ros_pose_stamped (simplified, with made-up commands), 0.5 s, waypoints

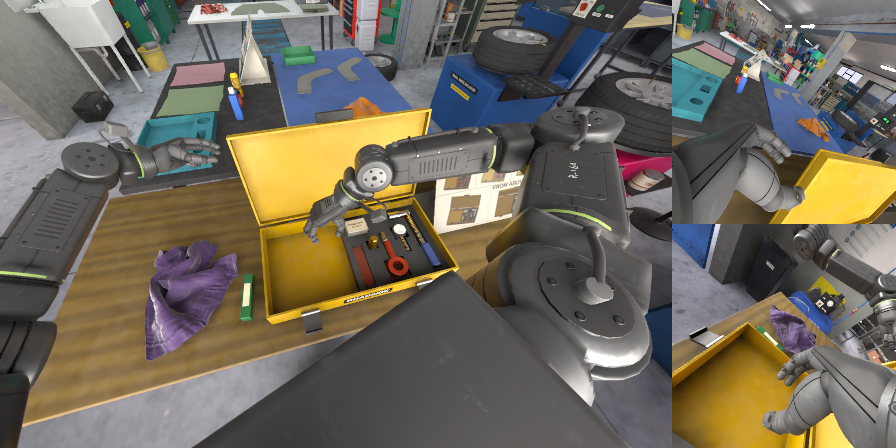R 380 -175 962, 0 -1 -100, 33 95 -1, 41, tips 13 13 105, 20 65 106, 6 66 105, -8 34 56, -18 33 50. L 640 -25 1088, -32 -88 -34, -95 28 17, 38, tips 13 -14 104, 20 -64 105, 5 -65 105, -8 -34 55, -18 -33 50. Base. Head -31 54. Camera 117 -40 1413, 50 -31 -81, -52 -85 0
right_pose: {position: {x: 0.3803, y: -0.1750, z: 0.9620}, orientation: {x: -0.165, y: -0.986, z: 0.004, w: 0.001}}
right_gripper: {position: 0.0407}
right_thumb: {thumb_x: 0.0125, thumb_y: 0.0126, thumb_z: 0.1047}
right_index: {index_x: 0.0204, index_y: 0.0654, index_z: 0.1056}
right_middle: {middle_x: 0.0056, middle_y: 0.0663, middle_z: 0.1053}
right_ring: {ring_x: -0.0080, ring_y: 0.0341, ring_z: 0.0555}
right_little: {little_x: -0.0176, little_y: 0.0332, little_z: 0.0500}
left_pose: {position: {x: 0.6403, y: -0.0253, z: 1.0880}, orientation: {x: 0.529, y: -0.624, z: 0.286, w: 0.499}}
left_gripper: {position: 0.0378}
left_thumb: {thumb_x: 0.0126, thumb_y: -0.0140, thumb_z: 0.1043}
left_index: {index_x: 0.0202, index_y: -0.0642, index_z: 0.1051}
left_middle: {middle_x: 0.0049, middle_y: -0.0646, middle_z: 0.1048}
left_ring: {ring_x: -0.0085, ring_y: -0.0336, ring_z: 0.0554}
left_little: {little_x: -0.0183, little_y: -0.0330, little_z: 0.0497}
base: {forward: 0.0000, left: 0.0000, turn_left: 0.000}
head: {pan: -0.549, tilt: 0.937}

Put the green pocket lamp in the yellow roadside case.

right_pose: {position: {x: 0.4119, y: 0.0178, z: 0.9559}, orientation: {x: -0.192, y: -0.981, z: 0.000, w: -0.001}}
right_gripper: {position: 0.0404}
right_thumb: {thumb_x: 0.0127, thumb_y: 0.0131, thumb_z: 0.1047}
right_index: {index_x: 0.0203, index_y: 0.0655, index_z: 0.1056}
right_middle: {middle_x: 0.0056, middle_y: 0.0664, middle_z: 0.1052}
right_little: {little_x: -0.0174, little_y: 0.0332, little_z: 0.0501}
left_pose: {position: {x: 0.6402, y: -0.0245, z: 1.0881}, orientation: {x: 0.529, y: -0.624, z: 0.286, w: 0.499}}
left_gripper: {position: 0.0368}
left_thumb: {thumb_x: 0.0131, thumb_y: -0.0143, thumb_z: 0.1042}
left_index: {index_x: 0.0201, index_y: -0.0643, index_z: 0.1050}
left_middle: {middle_x: 0.0048, middle_y: -0.0647, middle_z: 0.1048}
left_ring: {ring_x: -0.0086, ring_y: -0.0339, ring_z: 0.0555}
left_little: {little_x: -0.0181, little_y: -0.0331, little_z: 0.0497}
base: {forward: -0.0001, left: 0.0000, turn_left: 0.001}
